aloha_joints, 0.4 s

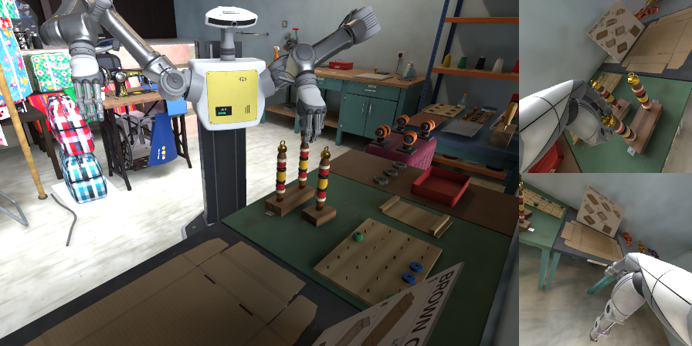R joints 29 147 -46 117 -33 33 162, 424 -473 1079, 0 0 -100, 100 0 0, 104, tips 9 -10 133, 25 112 135, 7 113 135, -11 113 131. L joints 118 59 -105 127 70 -62 96, 609 86 1003, 0 0 -100, -100 6 0, 21, tips 16 -32 134, 26 -71 136, 7 -67 135, -11 -45 62. Torso joints 586. Base. Camera 1362 -345 1305, -84 32 -44, 35 94 1
[2.057, 1.027, -1.840, 2.209, 1.219, -1.077, 1.678, 0.20, 0.016, -0.032, 0.134, 0.026, -0.071, 0.136, 0.007, -0.067, 0.135, -0.011, -0.045, 0.062, 0.513, 2.561, -0.806, 2.047, -0.573, 0.584, 2.835, 1.00, 0.009, -0.010, 0.133, 0.025, 0.112, 0.135, 0.007, 0.113, 0.135, -0.011, 0.113, 0.131, 0.586, 0.000, 0.000, 0.000]

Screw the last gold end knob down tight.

[2.057, 1.027, -1.840, 2.209, 1.220, -1.077, 1.678, 0.28, 0.015, -0.027, 0.134, 0.025, -0.073, 0.136, 0.007, -0.073, 0.135, -0.011, -0.044, 0.071, 0.513, 2.561, -0.806, 2.047, -0.573, 0.584, 2.835, 1.00, 0.009, -0.010, 0.133, 0.025, 0.112, 0.135, 0.007, 0.113, 0.135, -0.011, 0.113, 0.131, 0.586, 0.000, 0.000, 0.000]
